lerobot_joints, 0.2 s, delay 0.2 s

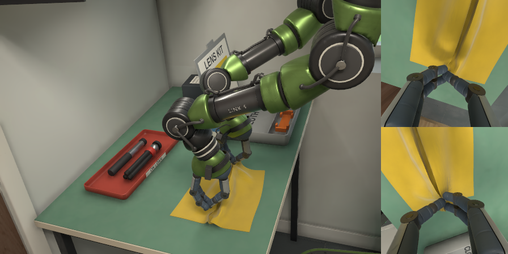R joints -30 10 60 23 -91 46, 404 -2 53, 15 -6 -99, 93 -33 16, 0, tips 0 -7 142, 12 5 146, -12 6 144. L joints -5 7 64 3 -102 5, 436 185 53, 15 0 -99, -99 0 -15, 0, tips 0 4 144, 12 -3 146, -12 -3 146. Torso joints 818. Base. Camera 241 889 668, 26 -84 -48, -97 -23 -11
{"right_j1.pos": -30.4, "right_j2.pos": 10.0, "right_j3.pos": 60.2, "right_j4.pos": 22.9, "right_j5.pos": -91.1, "right_j6.pos": 46.4, "right_grip.pos": 0, "right_thumb_x.pos": 0.0, "right_thumb_y.pos": -6.5, "right_thumb_z.pos": 142.2, "right_index_x.pos": 11.5, "right_index_y.pos": 5.3, "right_index_z.pos": 145.6, "right_middle_x.pos": -11.5, "right_middle_y.pos": 5.7, "right_middle_z.pos": 144.5, "left_j1.pos": -5.4, "left_j2.pos": 6.6, "left_j3.pos": 64.5, "left_j4.pos": 2.8, "left_j5.pos": -102.0, "left_j6.pos": 5.3, "left_grip.pos": 0, "left_thumb_x.pos": 0.0, "left_thumb_y.pos": 4.5, "left_thumb_z.pos": 143.9, "left_index_x.pos": 11.5, "left_index_y.pos": -2.7, "left_index_z.pos": 145.6, "left_middle_x.pos": -11.5, "left_middle_y.pos": -2.9, "left_middle_z.pos": 145.8, "t1.pos": 818.0, "forward.pos": 0.0, "left.pos": 0.0, "turn_left.pos": 0.0}

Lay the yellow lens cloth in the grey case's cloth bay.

{"right_j1.pos": -28.6, "right_j2.pos": 13.1, "right_j3.pos": 53.2, "right_j4.pos": 25.0, "right_j5.pos": -90.4, "right_j6.pos": 43.0, "right_grip.pos": 0, "right_thumb_x.pos": 0.0, "right_thumb_y.pos": -1.5, "right_thumb_z.pos": 140.1, "right_index_x.pos": 11.5, "right_index_y.pos": -1.6, "right_index_z.pos": 142.6, "right_middle_x.pos": -11.5, "right_middle_y.pos": 2.2, "right_middle_z.pos": 143.1, "left_j1.pos": -5.1, "left_j2.pos": 8.5, "left_j3.pos": 60.0, "left_j4.pos": 3.3, "left_j5.pos": -101.5, "left_j6.pos": 4.7, "left_grip.pos": 29, "left_thumb_x.pos": 0.0, "left_thumb_y.pos": 28.7, "left_thumb_z.pos": 145.7, "left_index_x.pos": 11.5, "left_index_y.pos": -28.0, "left_index_z.pos": 147.1, "left_middle_x.pos": -11.5, "left_middle_y.pos": -28.1, "left_middle_z.pos": 147.2, "t1.pos": 818.0, "forward.pos": 0.0, "left.pos": 0.0, "turn_left.pos": 0.0}
